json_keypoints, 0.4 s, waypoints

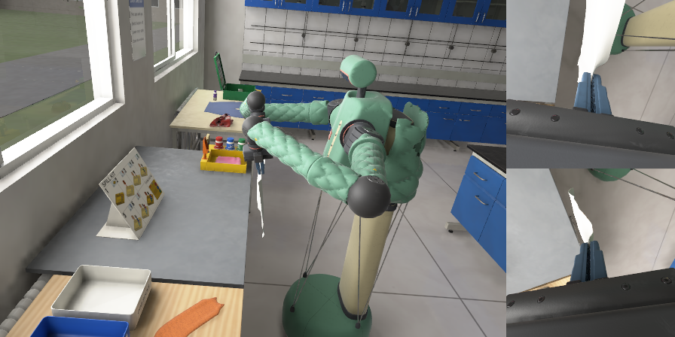R 496 41 377, -20 26 -95, -98 -1 20, 2. L 497 341 377, -20 -26 -94, -98 0 21, 3. Base. Camera 544 1641 978, -1 -91 -42, -100 -2 8
{"right": {"points": [519.8, 10.6, 490.1, 507.1, 41.5, 374.3, 485.2, 41.3, 378.8]}, "left": {"points": [520.6, 372.6, 489.7, 485.5, 340.9, 378.9, 507.8, 341.0, 374.1]}, "base": [0.0, 0.0, 0.000]}

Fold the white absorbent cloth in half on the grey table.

{"right": {"points": [519.0, 9.4, 490.3, 505.3, 40.3, 374.7, 485.7, 40.2, 378.7]}, "left": {"points": [520.3, 371.4, 489.3, 483.8, 339.6, 378.8, 508.2, 339.7, 373.5]}}
